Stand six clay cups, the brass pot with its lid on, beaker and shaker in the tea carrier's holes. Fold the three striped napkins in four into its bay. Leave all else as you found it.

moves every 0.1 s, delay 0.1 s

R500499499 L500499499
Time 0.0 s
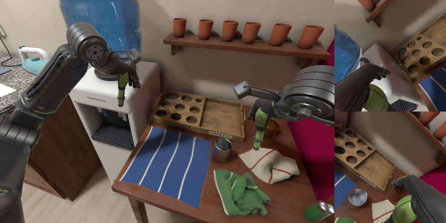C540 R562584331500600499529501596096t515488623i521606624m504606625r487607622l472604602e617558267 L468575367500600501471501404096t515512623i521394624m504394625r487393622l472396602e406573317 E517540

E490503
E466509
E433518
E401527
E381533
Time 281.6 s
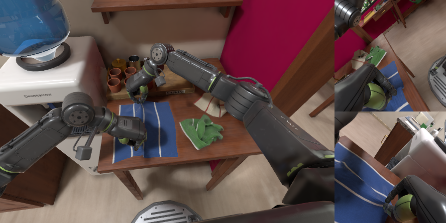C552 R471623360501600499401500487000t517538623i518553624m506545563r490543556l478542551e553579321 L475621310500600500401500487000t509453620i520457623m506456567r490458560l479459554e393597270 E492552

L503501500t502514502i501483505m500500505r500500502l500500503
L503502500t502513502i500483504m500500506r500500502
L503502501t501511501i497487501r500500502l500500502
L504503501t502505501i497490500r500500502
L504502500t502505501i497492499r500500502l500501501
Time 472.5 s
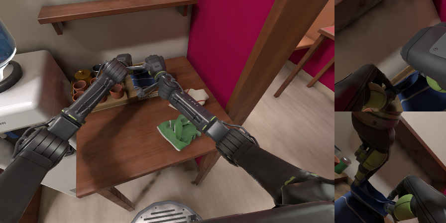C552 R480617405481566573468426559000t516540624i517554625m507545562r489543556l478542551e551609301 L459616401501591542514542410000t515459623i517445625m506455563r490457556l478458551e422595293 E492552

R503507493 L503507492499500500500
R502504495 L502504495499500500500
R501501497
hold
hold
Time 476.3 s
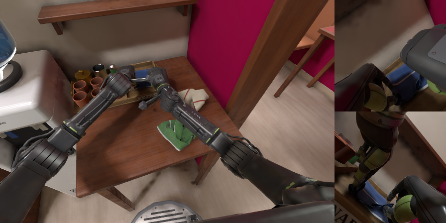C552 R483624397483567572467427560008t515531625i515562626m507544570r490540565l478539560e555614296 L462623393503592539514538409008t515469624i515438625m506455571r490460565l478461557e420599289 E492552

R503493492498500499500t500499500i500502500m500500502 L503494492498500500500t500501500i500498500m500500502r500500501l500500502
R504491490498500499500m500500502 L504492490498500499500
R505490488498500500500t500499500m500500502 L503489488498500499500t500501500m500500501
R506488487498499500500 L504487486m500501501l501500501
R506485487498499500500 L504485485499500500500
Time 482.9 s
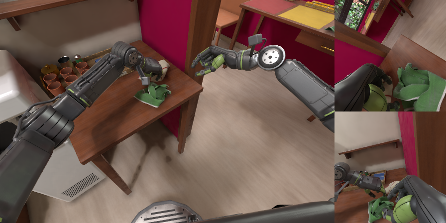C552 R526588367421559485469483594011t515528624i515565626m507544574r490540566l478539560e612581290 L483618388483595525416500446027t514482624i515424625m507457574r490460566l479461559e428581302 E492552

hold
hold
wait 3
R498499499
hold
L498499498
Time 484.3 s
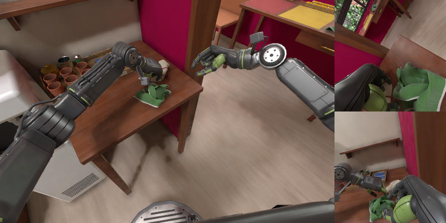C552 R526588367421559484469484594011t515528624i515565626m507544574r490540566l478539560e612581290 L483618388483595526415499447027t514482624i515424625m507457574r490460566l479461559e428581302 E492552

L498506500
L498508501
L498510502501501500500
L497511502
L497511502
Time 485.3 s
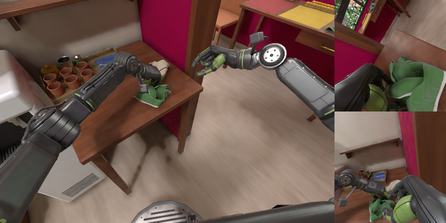C552 R526588367421559484469484594011t515528624i515565626m507544574r490540566l478539560e612581290 L481628391483595526415500448027t514482624i515424625m507457574r490460566l479461559e431584302 E492552

hold
L499499499
hold
hold
Lt501488500i500512500
hold
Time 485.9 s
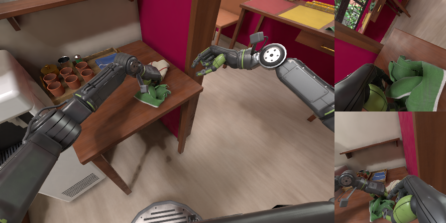C552 R526588367421559484469484594011t515528624i515565626m507544574r490540566l478539560e612581290 L481629391483595526415499448026t514482624i515425625m507457574r490460566l479461559e431585302 E492552

Lt500489500i500513500
Lt500491500
Lt500498500i501506500
Lt500497500
Lt500494498i501509497
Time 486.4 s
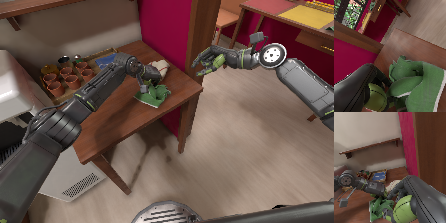C552 R526588367421559484469484594011t515528624i515565626m507544574r490540566l478539560e612581290 L481629391483595527415500448004t515467624i516441626m507457574r490460566l479461559e431585302 E492552

Lt502478492i504522490m500500497r500500497l500500498
Lt504470487i506529485
Lt502478490i504521489m500500497r500500497l500500497
Lt502480492i504519491m500500497r500500497
Lt502484494i503516493m500500497r500500497l501499498
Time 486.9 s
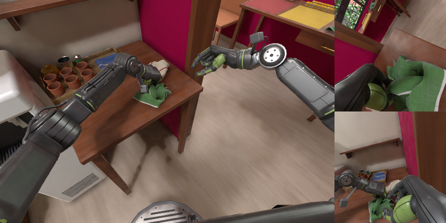C552 R526588367421559484469484594011t515528624i515565626m507544574r490540566l478539560e612581290 L481629391483595527415500448000t515461623i517447624m507456570r490460562l479460556e431585302 E492552

Lt501489496i502512496m500500497r500500497l501499498
Lt501490497i502510497m500500497r500500497l500499498
Li502511496m500500497l500500498
Lt501488496m500500497r500499497l500500498
Li502511496m500500497l500499498
Lm500499498l500499498
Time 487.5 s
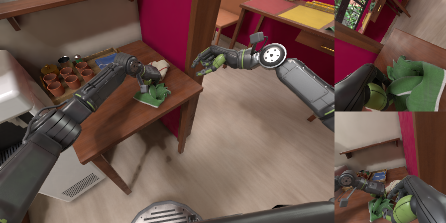C552 R526588367421559484469484594011t515528624i515565626m507544574r490540566l478539560e612581290 L481629391483595527415500448000t516462624i517448624m507456565r490459558l479459553e431585302 E492552

Lm500499498r499499499
hold
L499497498r499499499
L499494498r500498499
L499488497499499499500
L499482496499498499500e495491502
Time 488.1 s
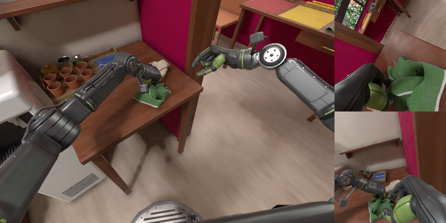C552 R526588367421559484469484594011t515528624i515565626m507544574r490540566l478539560e612581290 L481626390484595526415500447000t516463624i518448625m507455563r490457556l478458551e430584302 E492552

L500476494499498499500
L500473493499498499500
L500471493499497499500
L499469493499497499500
L499469493499497499500
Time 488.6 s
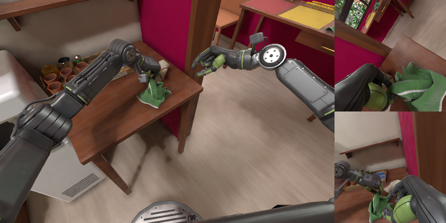C552 R526589367421559484469484594011t515528624i515565626m507544574r490540566l478539560e612581290 L482613387484596524418500443000t516463624i518448625m507455563r490457556l478458551e426579303 E492552

L499469493499497499500
L498468491499496500500
L497467490500495500500
L495465489501494500500
L494464488501493500500
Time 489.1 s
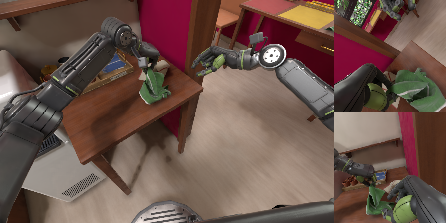C552 R526589367421559484469484594011t515528624i515565626m507544574r490540566l478539560e612581290 L481596383483596522423501437000t516463624i518448625m507455563r490457556l478458551e423573304 E492552

L493463487501493501500
L493463487501493501500
L493463487501493501500e495480503
L493463487501492501500e495480502
L493463487501492501500e497480502
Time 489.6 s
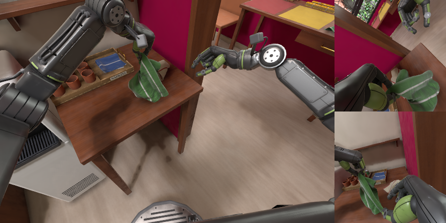C552 R526589367421559484469484594011t515528624i515565626m507544574r490540566l478539560e612581290 L477574376478595522433502425000t516463624i518448625m507455563r490457556l478458551e419564305 E492552

L493463487501493500500
L493463487501493500500i501511495
L493463487501492501500
L493465488501493501500
L494469489501494501500
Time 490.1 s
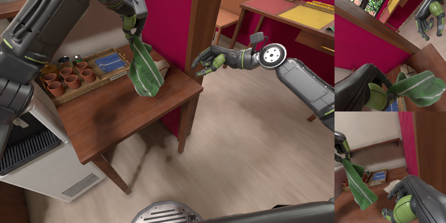C552 R526588367421559484469484594011t515528624i515565626m507544574r490540566l478539560e612581290 L473557370475594521443503418000t516462624i518448624m507455563r490457556l478458551e418553305 E492552

L495476491500495500500
L496483493500497500500
L497490496500498501500
hold
hold
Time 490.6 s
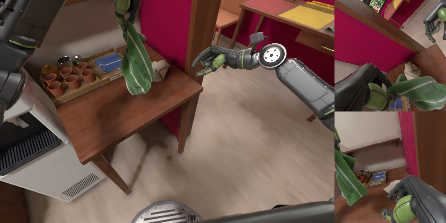C552 R526589367421559484469484594011t515528624i515565626m507544574r490540566l478539560e612581290 L472549367473594520448503415000t516462624i518448624m507455563r490457556l478458551e419548306 E492552

hold
hold
L499499498
hold
hold
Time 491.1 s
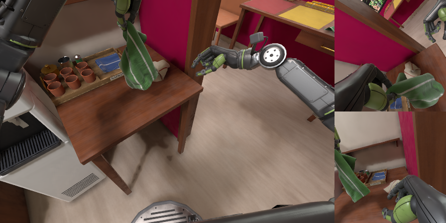C552 R526588367421559484469484594011t515528624i515565626m507544574r490540566l478539560e612581290 L472549367473594520448503415000t516462624i518448624m507455563r490457556l478458551e419548306 E492552

hold
hold
hold
hold
hold
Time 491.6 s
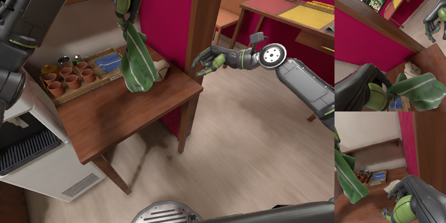C552 R526589367421559484469484594011t515528624i515565626m507544574r490540566l478539560e612581290 L472549367473594520448503415000t516462624i518448624m507455563r490457556l478458551e419548306 E492552

hold
hold
hold
hold
hold
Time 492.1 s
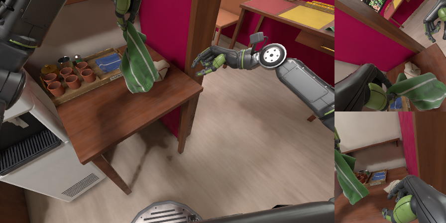C552 R526589367421559484469484594011t515528624i515565626m507544574r490540566l478539560e612581290 L472549367473594520448503415000t516462624i518448624m507455563r490457556l478458551e419548306 E492552

hold
hold
hold
hold
hold
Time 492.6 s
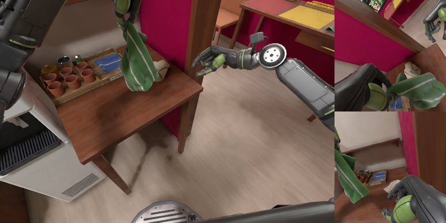C552 R526589367421559484469484594011t515528624i515565626m507544574r490540566l478539560e612581290 L472549367473594520448503415000t516462624i518448624m507455563r490457556l478458551e419548306 E492552

hold
hold
hold
hold
hold
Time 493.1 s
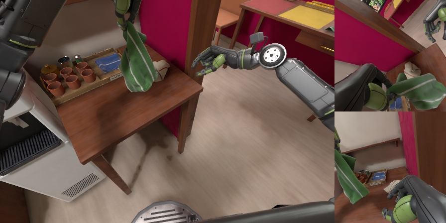C552 R526589367421559484469484594011t515528624i515565626m507544574r490540566l478539560e612581290 L472549367473594520448503415000t516462624i518448624m507455563r490457556l478458551e419548306 E492552

hold
hold
hold
hold
hold
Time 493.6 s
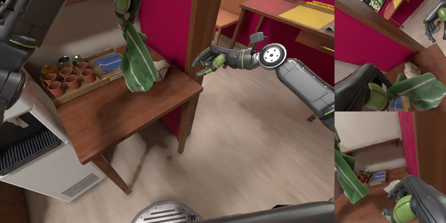C552 R526589367421559484469484594011t515528624i515565626m507544574r490540566l478539560e612581290 L472549367473594520448503415000t516462624i518448624m507455563r490457556l478458551e419548306 E492552

hold
hold
L499499499500498499500
L499499499501496498500
L499498498501492497500
L499498498501489496500
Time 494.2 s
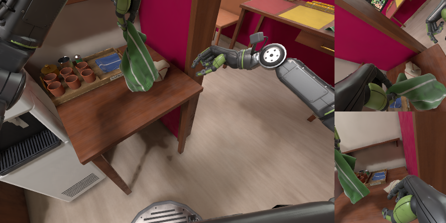C552 R526589367421559484469484594011t515528624i515565626m507544574r490540566l478539560e612581290 L472549367474595518454504412000t516462624i518448624m507455563r490457556l478458551e420548306 E492552

L500498498502486496500t501487496
L500499498502484495500e501493500
L500498498502483495500e500488499
L499497499502483494500
L499498499501483494500e503491500
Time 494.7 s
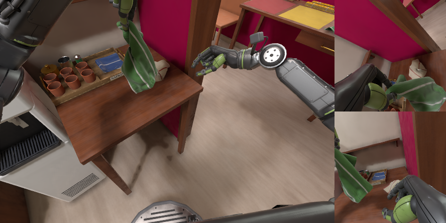C552 R526588367421559484469484594011t515528624i515565626m507544574r490540566l478539560e612581290 L472549367478597515482511402000t516462624i518448625m507455563r490457556l478458551e420545306 E492552

L499498498501483495500e502486499
L499498498502483495500e502486499
L499498498502483494500e503487499
L499498498502483494500e504486499
L499498498502483495500e505486499
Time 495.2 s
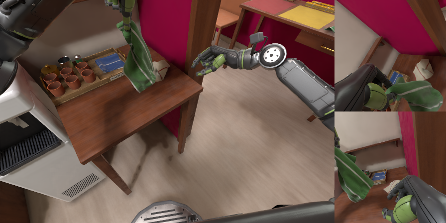C552 R526588367421559484469484594011t515528624i515565626m507544574r490540566l478539560e612581290 L473549367485598512514514402000t515462624i518448625m507455563r490457556l478458551e421538305 E492552

L499498498502483495500e506486499
L499498498501483495500e508485499
L499498498502483495500e508486499
L499498498502483495500e509486499
L500498497503483496500e509487498
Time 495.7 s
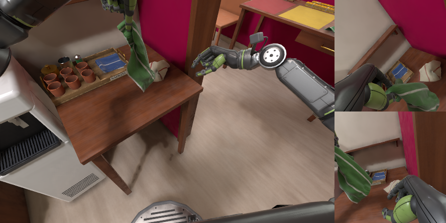C552 R526589367421559484469484594011t515528624i515565626m507544574r490540566l478539560e612581290 L473549366491599511546514412000t515462624i518448625m507455563r490457556l478458551e425531304 E492552

L500498497503483496500e511486498
L499498498503483497500e512486498
L499498498503483497500e514487499
L500498498503482498500e515487498
L500498498503482498500e516488498
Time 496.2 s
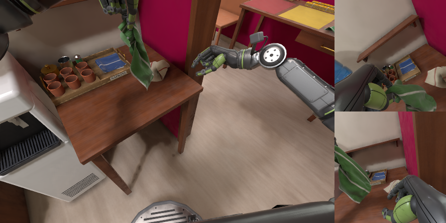C552 R526588367421559484469484594011t515528624i515565626m507544574r490540566l478539560e612581290 L473548366492599514572515433000t514462624i518448625m507455563r490457556l478458551e431523303 E492552

L499498498504483498500e515489498
L499498497504483497500e516490498
L499498497503483497500e517491498
L500498498503483497500e518491497
L500498498503483498500e520489496
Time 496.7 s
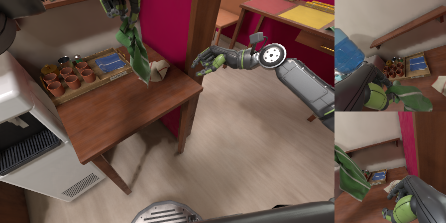C552 R526589367421559484469484594011t515528624i515565626m507544574r490540566l478539560e612581290 L473547366492598518590515460000t514462624i518448625m507455563r490457556l478458551e439517302 E492552

L500499498503482498500e521489494
L500498498503482497500e522490495
L500498498504483497500e522492495
L499498497503485498500e520494496
L499498497503487498500e517496496
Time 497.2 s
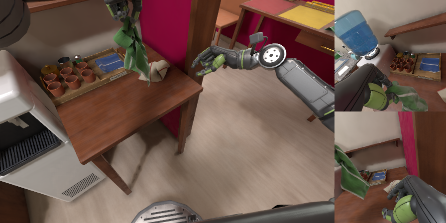C552 R526589367421559484469484594011t515528624i515565626m507544574r490540566l478539560e612581290 L474547365490597521599512491000t514462624i518448624m507455563r490457556l478458551e449512299 E492552

L499498498502491499500
L499499499501494499500
L499499498e507500499
L499499498
hold
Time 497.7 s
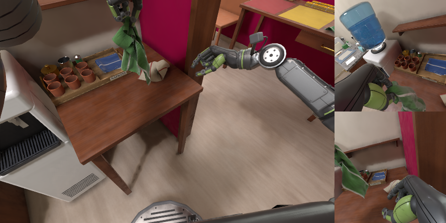C552 R526589367421559484469484594011t515528624i515565626m507544574r490540566l478539560e612581290 L474547365490597522599510502000t514462624i518448624m507455563r490457556l478458551e453511298 E492552

hold
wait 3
L498500498
hold
hold
hold
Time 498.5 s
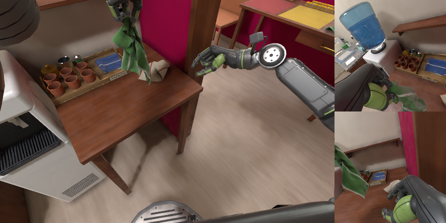C552 R526588367421559484469484594011t515528624i515565626m507544574r490540566l478539560e612581290 L473547365490597522599510501000t514462624i518448624m507455563r490457556l478458551e453511298 E492552

hold
hold
R498500498500501502500
R496502496499503503500
R494505494498505505500
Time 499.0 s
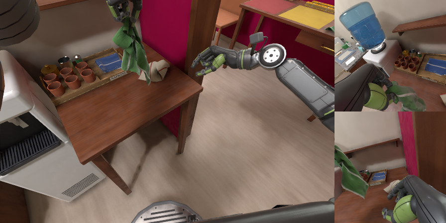C552 R525589367420557484470484594011t515528624i515565626m507544574r490540566l478539560e613582289 L473547365490597522599510501000t514462624i518448624m507455563r490457556l478458551e453511298 E492552

R492508493498506508500t500499500i500501500
R489510492497508510500
R488511492496510511500
R488512491496510512500
R488513490496510512500
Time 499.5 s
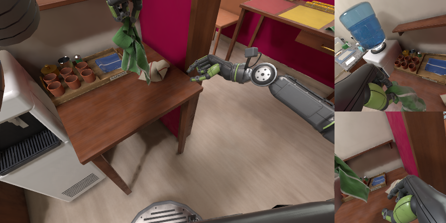C552 R520594364410542494487486598013t515527624i516566626m507544574r490540566l478539560e614586283 L473547365490597522599510501000t514462624i518448624m507455563r490457556l478458551e453511298 E492552

R487512490496510511500
R486511490496509511500
R485511489496509512500 L499499499
R485512489496510512500
R486512491496510512500
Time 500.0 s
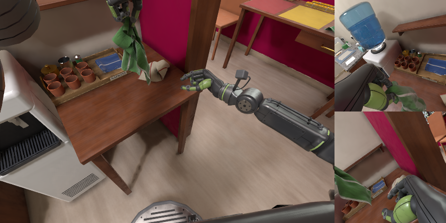C552 R513600359403522508507493600013t515527624i516566626m507544574r490540566l478539560e608601274 L473547365490597522599510501000t514462624i518448624m507455563r490457556l478458551e453511298 E492552

R487510493498510512500
R486509495500511511500
R485507496501511511500t500499500i499501500
R485505498503511511500
R485505499505511510500i500501500
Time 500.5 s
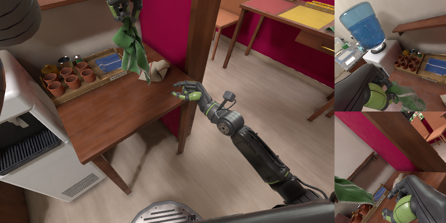C552 R507604358404501527527498596013t515527624i515566626m507544574r490540566l478539560e583625258 L474547366490597522599510501000t514462624i518448624m507455563r490457556l478458551e453512298 E492552

R484504500505512510500
R484503500505512510500
R484503501505511510500
R483503501505511511500
R483503501505511511500
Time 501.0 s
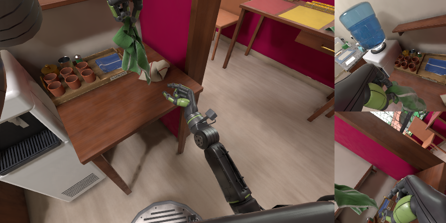C552 R500606360414480546548496588014t515527624i515567626m507544574r490540566l478539560e554631247 L474547366490597522599510501000t514462624i518448624m507455563r490457556l478458551e454512299 E492552

R484503500505511510500
R490501500503507506500e478498498
R496500499501503502500e500500503
Re510501505
Re512501506
